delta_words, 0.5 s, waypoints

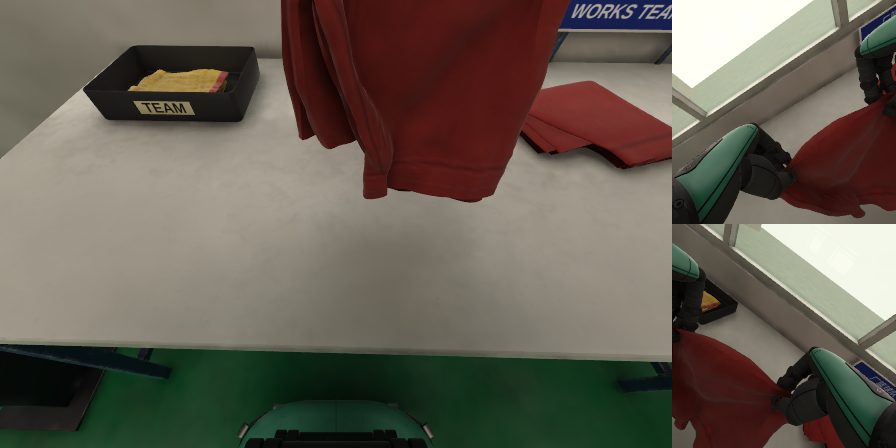R 174 37 319, -13 99 7, -12 -8 99, 2, tips 17 32 124, 22 49 125, 5 49 125, -13 49 122, -28 49 109. L 2 36 302, 12 99 8, 2 8 -100, 2, tips 18 -34 124, 22 -52 126, 3 -51 125, -13 -48 122, -28 -49 109. Base. Head 0 38. Camera 1151, 0 81 58, 100 0 0

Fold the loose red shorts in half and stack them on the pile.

R right 2 tipaway 0 close 2t503537483i496480489m500490495r500498499l501501500 L right 1 near 1 tipaway 0 close 2t502463482i496524488m502508495r501501499l500500500 B502383520 E504499
